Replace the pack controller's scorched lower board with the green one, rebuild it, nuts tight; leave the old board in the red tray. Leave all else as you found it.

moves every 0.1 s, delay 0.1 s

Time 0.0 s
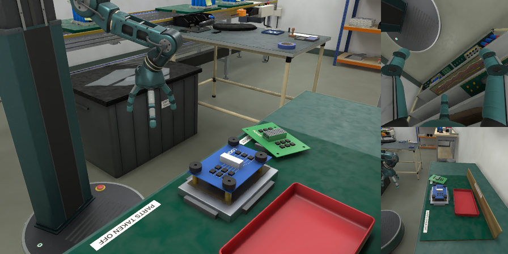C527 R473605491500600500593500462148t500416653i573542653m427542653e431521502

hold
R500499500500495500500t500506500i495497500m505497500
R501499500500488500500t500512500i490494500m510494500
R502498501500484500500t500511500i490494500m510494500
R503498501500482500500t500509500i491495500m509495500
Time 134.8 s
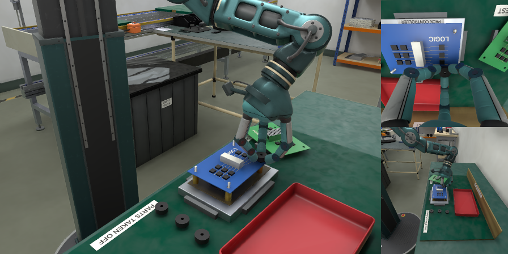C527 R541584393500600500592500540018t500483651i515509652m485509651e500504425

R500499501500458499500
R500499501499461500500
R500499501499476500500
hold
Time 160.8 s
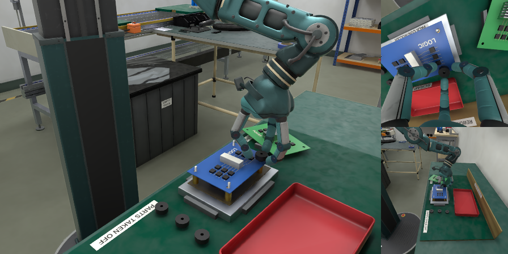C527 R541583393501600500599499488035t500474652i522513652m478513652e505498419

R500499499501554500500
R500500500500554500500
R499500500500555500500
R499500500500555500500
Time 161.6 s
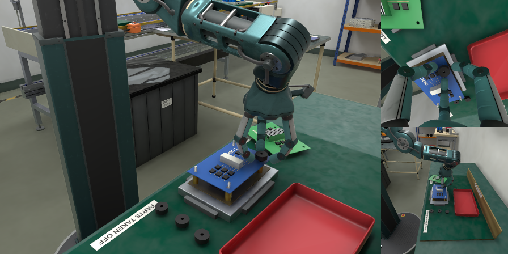C527 R541583393500600500479500402035t500474652i522513652m477513652e488508416

R500501501500554500500
R500500501500555500500
R499500501500554500500
R499500501500553500500t500503500i497498500m503498500
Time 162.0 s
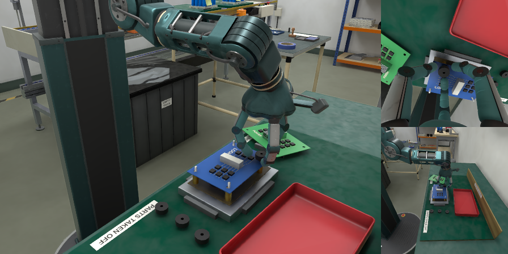C527 R541583393500600500414500450035t500474652i522513652m477513652e476517426

R500500500499551500500t500504500m504498500
R501500500499545499500i497498500
R501500501500527499500t500504500i496498500m504498500
Rt500504500m504498500
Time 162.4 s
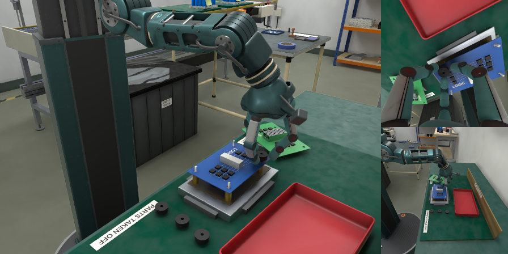C527 R541583393500600500403500523029t500477652i520511652m481511652e469520435

R500501500500501500500t500499500i500500501m501500500
Rt500502499i496498498m505497498
Rt500506498i492495496m509495496
R500500500t500508497i490494495m511494495
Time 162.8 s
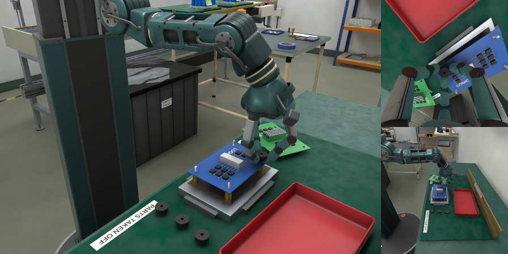C527 R541583393501600500405501531024t500479652i518510652m482510652e469520435

R500500500500497500500t500505498i493496497m509495496
R500500500500480501500
R500500500500462501500
R500500499500452500500t500505498
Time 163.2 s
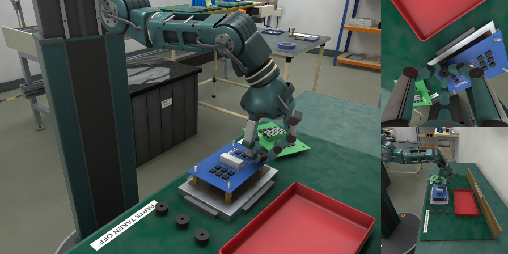C527 R541583393500600500402500518020t500481651i516509651m484509652e470520434

R500500499500448500500t500507497i491495495m509495495
R500500500500445500500t500508497i490494495m511494495
R500500500500445500500t500508496i489494494m511493494
R500500500501445500500
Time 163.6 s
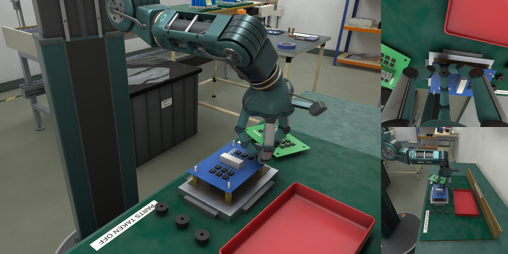C527 R541583393500600500411499454020t500481651i515509651m484509652e476516426

R500500500501445500500
R500500500500445500500
R500500500500445500500
R500500500500445500500
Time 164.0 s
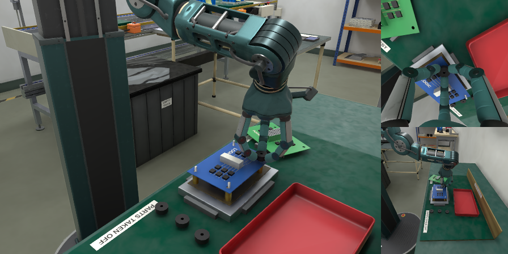C527 R541583393500600500485500401019t500481651i515509651m485509651e489508416

R500500500500446501500
R500500501500446501500
R499499501500445500500
R499499500500445500500
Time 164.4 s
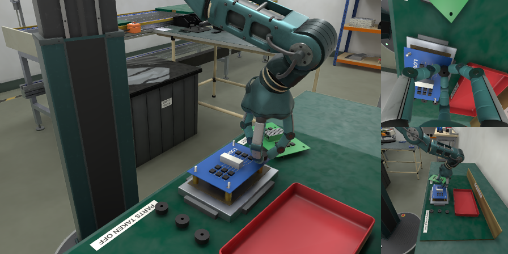C527 R541583393500600500563500423019t500481651i515509651m485509651e503496412

R499500500500445500500
R499500501499446500500
R499500500499446500500
R499500500500445500500
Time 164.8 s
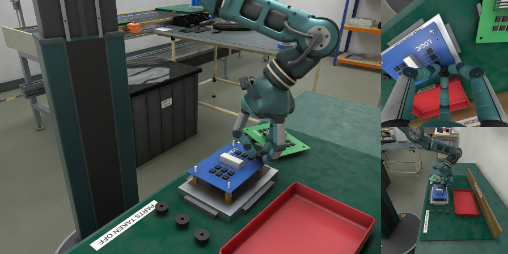C527 R541583393501600501599499485019t500481651i515509651m485509651e504499420

R499500500500445500500
R499500500499446500500
R499500500499445500500
R499500500499445500500
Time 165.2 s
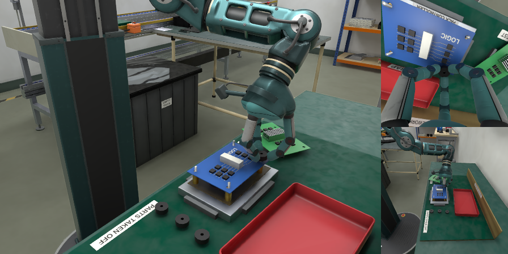C527 R541583393500600501571499570019t500481651i515509651m485509651e494509430

R499500500500445499500
R499500500500446499500
R499500500500446499500i491494496m510494495
R500501500500447499500t500503499i496497498m505497498
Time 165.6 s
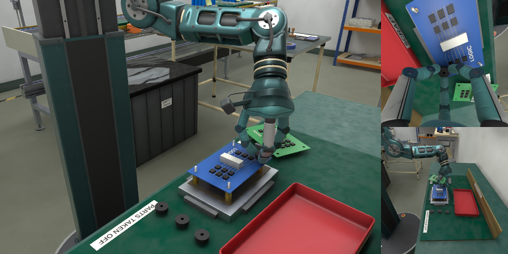C527 R541583393500600500496500600019t500481651i515509651m485509651e480517436

R500501499500450499500t500499500i501500500m499500500
R500500499500462499500
Rt500498500i501501500m499501500
R500500500501506499500t500498500i502501500m499501500
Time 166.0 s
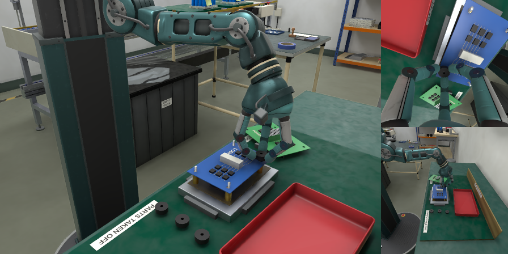C527 R541583393499600499432500573023t500480651i516509651m483510652e471520437

R500501500501529499500t500497500i503502500m498501500
R501501501501544500500m498501500
R501500501500548500500t500499500
R501499500500548500500t500499500i502501500m497501500
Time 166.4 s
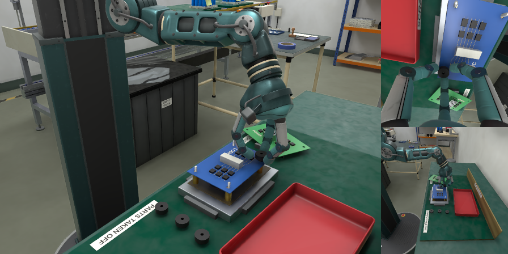C527 R540583393500600501461499592028t500477651i519511651m481511652e474519437

R501500499500548500500t500498501i503501501
R502500499500548500500m498501500
R501500500500549500500t500498501i502501501m498501500
R500499500500548501500
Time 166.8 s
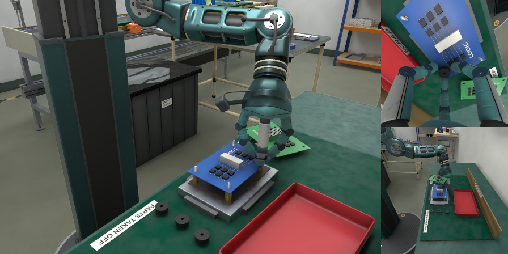C527 R541583393501600500532500595033t500475652i521512652m479512652e485515434

R500499500500548501500t500499500i501501500
R501500500501548500500
R500500499501548500500
R500500499500539500500t500505500i496498500m503498500
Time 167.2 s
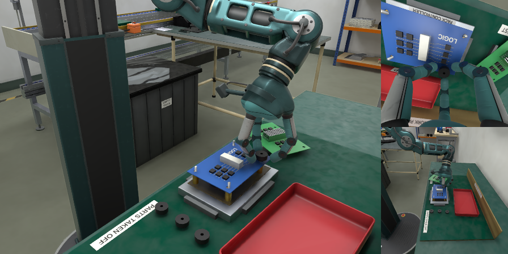C527 R541583393501600500587499548035t500474652i522513652m477513652e498506427

R500500499500520500500
R500501500m503498500
Rt500504500i496498500m504498500
Ri497498500
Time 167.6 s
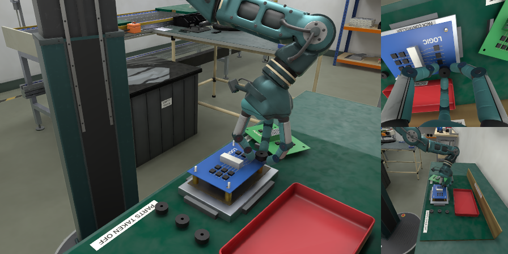C527 R541583393500600500599500514028t500479652i519511652m480512652e503501422

Rm504498500
Rt500503499i497498499m503498499
R500500500500492500500t500506498i493496497m506496497
R500500500500475500500t500507497i491495496m507496496
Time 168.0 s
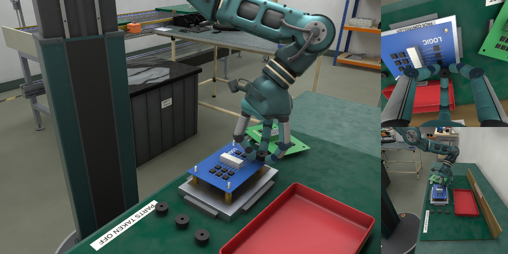C527 R541583393500600500599499515022t500481652i517510652m483510652e503501422

R500500500500463500500t500508497i490494495m509495496
R500500500499459500500t500509496i489494494m510494495
R500500500499459500500t500510495i488493493m512493494
R500500500500459500500t500511495i487492493m513492493
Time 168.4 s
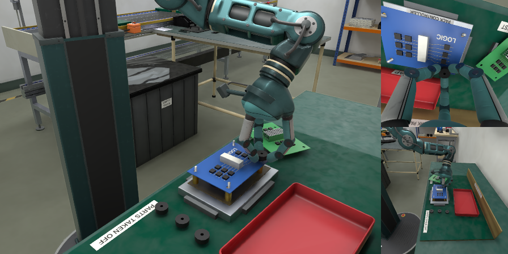C527 R541584393500600500581500559020t500482652i516509652m484509652e496507428

R500499500500467500500t500511494i486492492m514492492
R500498500499483500500
R500497500
hold
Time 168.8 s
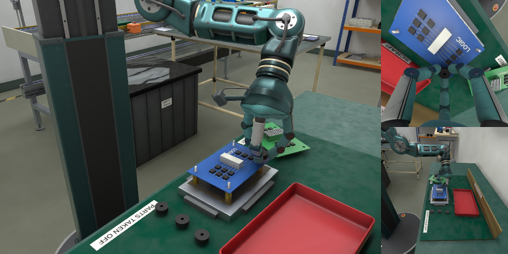C527 R541583393500600500546500589019t500483651i515509651m484509651e489513433

R500499500
hold
hold
R499492500501501500500
R496485498501502500500
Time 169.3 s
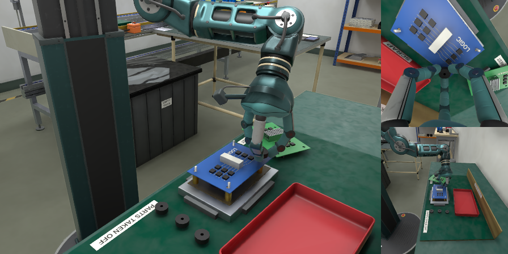C527 R541582393500600500546500589019t500483651i515509651m484509651e488513433

R484488489500503500500
R472494480500503500500
R464497475500503500500
R461499472500504500500
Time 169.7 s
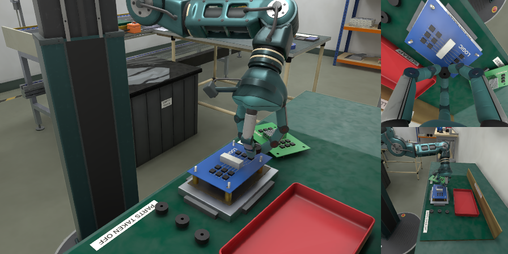C527 R534578389500600500549500587019t500483651i515509651m484509651e483515432

R460500471500504500500
R460500472500503500500
R461500472499503500500
R461500472499504501500
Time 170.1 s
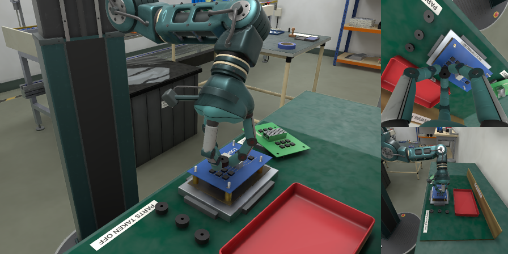C527 R516577376501600501554499584019t500483651i515509651m484509651e473518431

R460500472500504501500
R462501473500503500500
R465503475499503500500
R470507479499504501500
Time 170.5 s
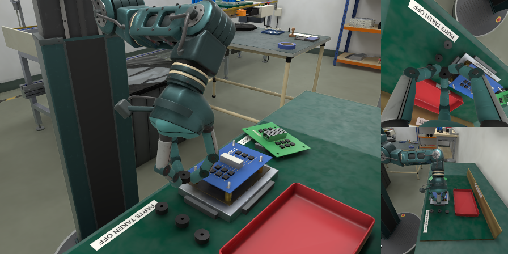C527 R499577364501600501558499581019t500483651i515509651m484509651e467519429

R479518486499504501500
R489528492499503500500
R495532497500503500500
R499529499500504500500
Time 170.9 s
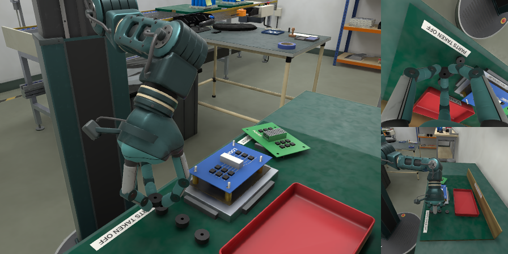C527 R490583358500600500562500578019t500483651i515509651m484509651e465519426

R501521499499504500500
R500514500499503500500
R500507501
hold
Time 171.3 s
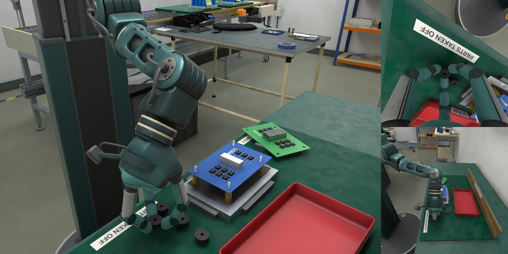C527 R489594357500600500566500575019t500483651i515509651m484509651e466518424

hold
hold
R500502500
R500505500
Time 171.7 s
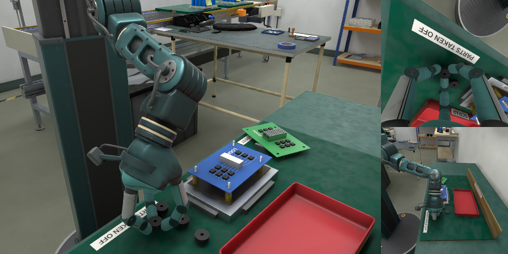C527 R489596357500600500567500575019t500483651i515509651m484509651e466518424

R500505499
R500504500t500508497i489494495m511493495
R500502500t500503499i496498498m504498498
R500501500t500499500i501500500m499500500
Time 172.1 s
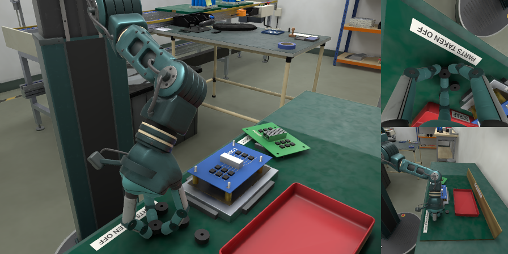C527 R489598357500600500567500575019t500483652i515509651m484509652e467518423

Ri501501500m499501500
Rt500498500i501501500m499501500
Rt500501500i499500500m501500500
Rt500498500i502501500m498501500
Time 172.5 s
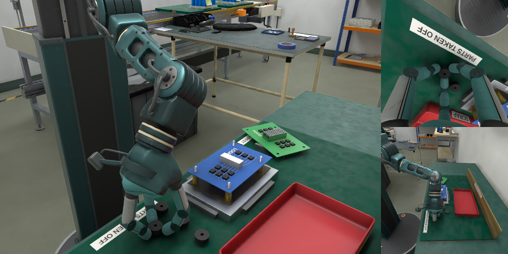C527 R489598357500600500567500575023t500481652i517510652m482510652e467518423

Rt500495500i504503500m496502500
Rt500493500i505503500m495503500
hold
hold
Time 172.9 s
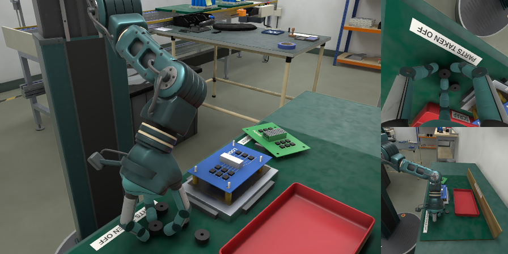C527 R489598357500600500567500575033t500475652i521512652m478513652e467518423

hold
hold
R500491500t500502501i499499501m501499501
R500481500500499500500t500501500i498499500m502499500
R500475500500495500500t500506498i492496497m508496497
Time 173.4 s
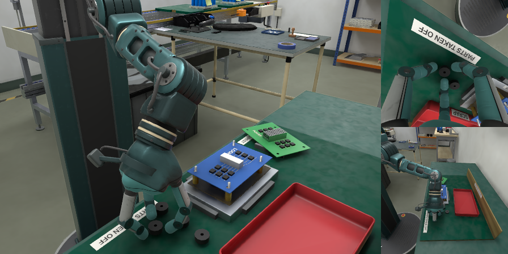C527 R489595357500600500567500575035t500475652i522513652m477513652e467518423

R501471501500491500500t500502499i498499499m502499499
R505471507501490500500t500505499i494497498m506497498
R512474513501490501500t500498502i503502502m497501502
R522484523500490500500
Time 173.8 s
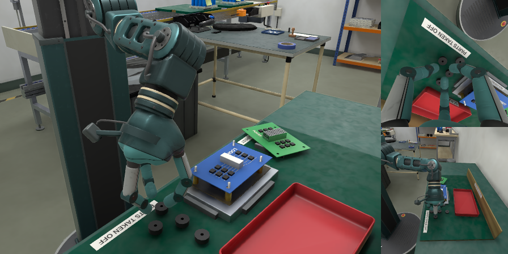C527 R491583359500600500556500583024t500479651i517510651m482510651e464520428

R530494531500490500500t500497501
R534500536500490500500
R535500538500490500500
R535500538501490500500
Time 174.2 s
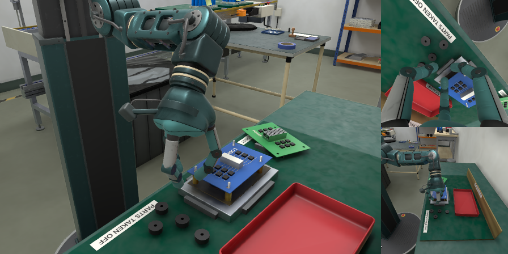C527 R504580373500600500543501590031t500476652i520512652m479512652e464521434

R534500536501490499500
R530501531501490499500
R524500526501490500500
R518500519500490500500
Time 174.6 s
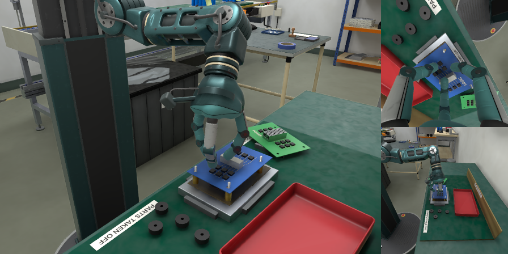C527 R518580388500600500529500596031t500476652i520512653m479512652e466521438

R512500512500491499500
R505500506501495499500
hold
hold
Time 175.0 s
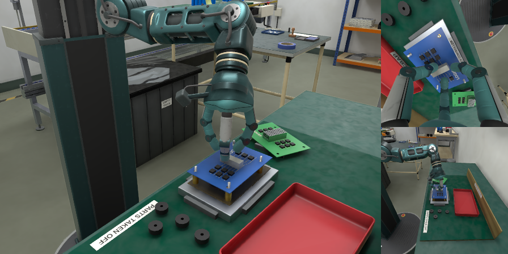C527 R522580393500600500518500598031t500476652i520512653m479512652e467521439

R500500499500500500500
hold
hold
R500499500e500504500
Re500508500
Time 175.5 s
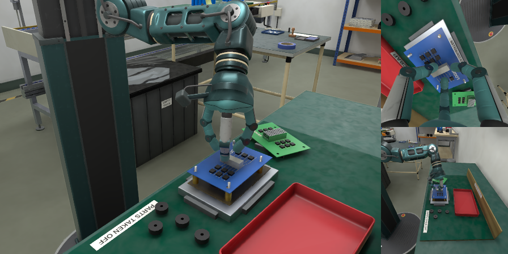C527 R522580392500600500518500598031t500476652i520512653m479512652e467521439

Re500511500
Re501513500
Re501515500
Re502517499
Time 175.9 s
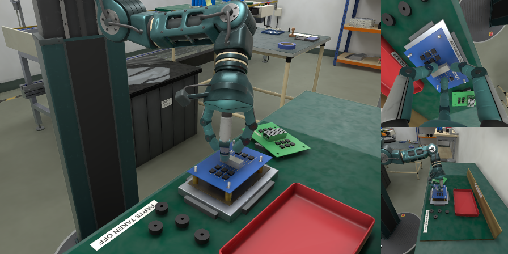C527 R522580392500600500518500598031t500476652i520512653m479512652e467526439

Re502518499
Re503519499
Re504519498
Re504519498
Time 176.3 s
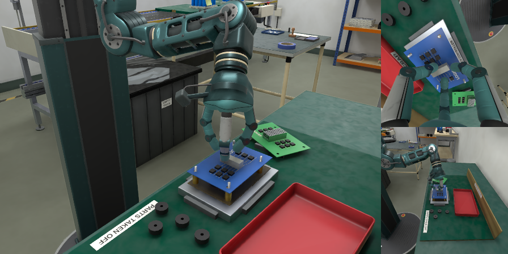C527 R522580392500600500519500598031t500476652i520512653m479512652e467533439

Re505519498
Re505519497
Re506519497
Re506518497
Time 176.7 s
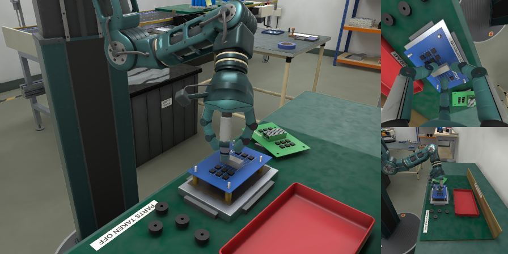C527 R522580392500600500518500598031t500476652i520512653m479512652e469542438

Re506516497
Re505513497
R500501500e505511498
Re504508498
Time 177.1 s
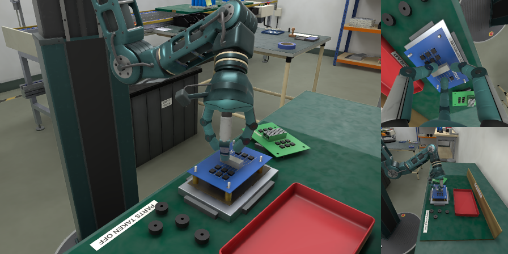C527 R522580392500600500519500598031t500476652i520512653m479512652e472549437

hold
Re501503500
hold
hold
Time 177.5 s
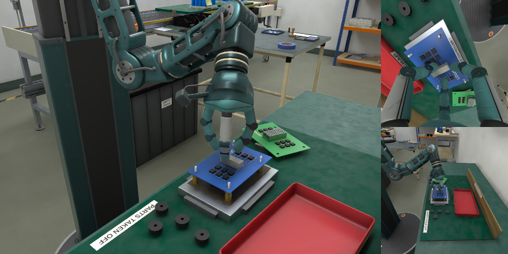C527 R522580392500600500519500598031t500476652i520512653m479512652e473552436

hold
hold
R500505501
R500509501
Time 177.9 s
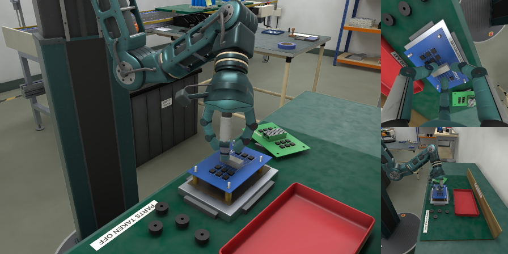C527 R522580392500600500519500598031t500476652i520512653m479512652e473552436

R500509501
R500507500t500503500i497499500m502499500
R500505500t500505500i496497500m504497500
Rt500505500
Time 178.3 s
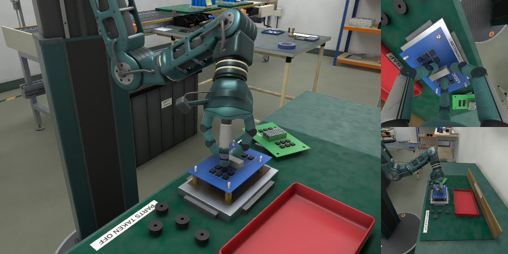C527 R522583393500600500519500598029t500477652i519511653m480512653e472552437

R500501500t500505500i495497500m505497500
Rt500505500i495497500m505497500
Rt500505500i495497500
Rt500501500i499499500m501499500
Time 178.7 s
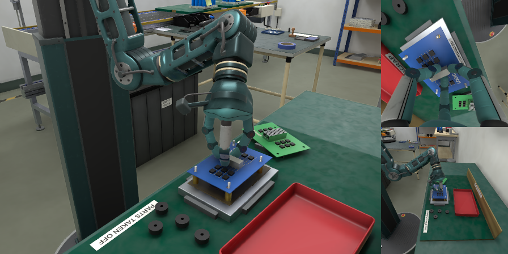C527 R522584393500600500518500598018t500483653i515509653m484509653e471552437

Rt500505497i492496495m508495495
Rt500511494i485492491m515491491
Rt500515492i481489488m520489488
hold
Ri483490489
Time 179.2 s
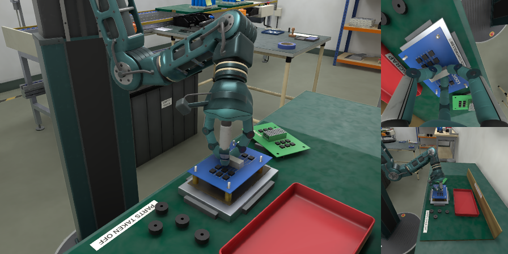C527 R522584393500600500518500598013t500485652i512507652m486508652e471552437

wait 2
R500494500m518489489
R500488500
R500485500
R500487500
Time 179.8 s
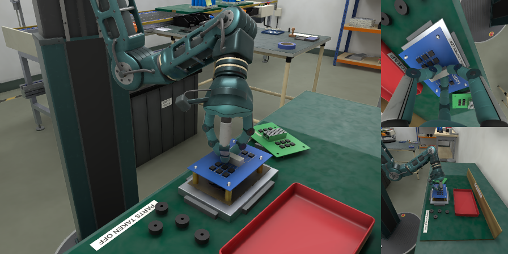C527 R522582393500600500519500598013t500485652i512507652m486508652e472552437

R500493500
hold
hold
R509499501500499500500
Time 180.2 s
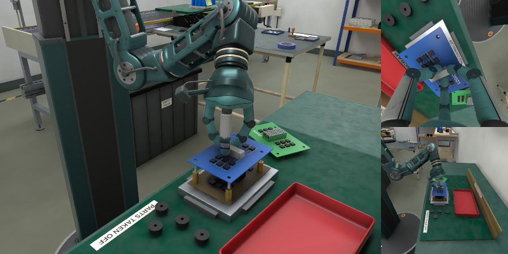C527 R522578393500600500518500598013t500485652i512507652m486508652e474552436

R521499502500497500500
R535499503500497500500
R545500504500497500500
R551500505500497500500
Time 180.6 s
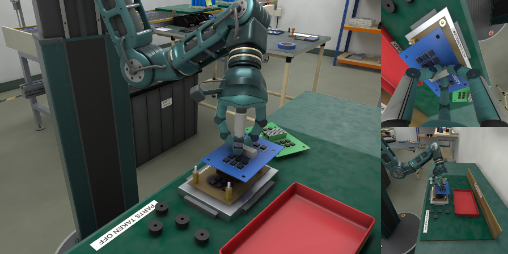C527 R528578393500600500516500599013t500485652i512507652m486508652e480549434

R553499505500497500500
R553499505500497499500
R553499505500497499500i484490490m518488489
R552499505500497499500m518488489
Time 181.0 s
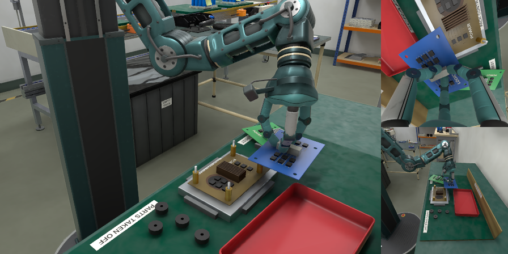C527 R554578395499600500511500599013t500485652i512507652m486508652e497541432

R549500505500497499500m518488489
R542508504500497499500m517488489
R533517504500497499500m517488489
R518527502499497499500m517488489
